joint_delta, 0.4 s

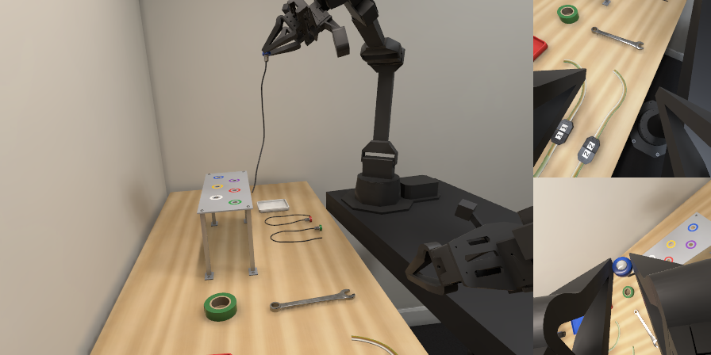R joints 45 -10 73 -42 82 -108, 417 -305 481, 79 -14 -59, -40 -85 -34, 16. L joints 42 -7 126 59 28 93, 316 131 190, 22 -74 -64, -98 -18 -13, 66. Camera 589 467 443, -18 -94 -29, -98 21 -5

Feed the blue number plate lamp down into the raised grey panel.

R390498490545427282495
